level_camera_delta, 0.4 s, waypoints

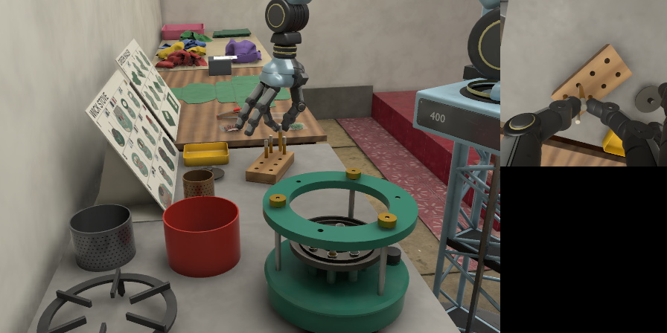R 69 404 1240, -7 100 -3, -90 -7 -42, 3, tips 0 -15 175, 30 104 172, 0 12 177, -30 104 172. Base. Camera 540, -1 39 92, 100 3 0

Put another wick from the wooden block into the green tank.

R510450420500483499497t500512495i500491504m500482492r500491504 B500500500
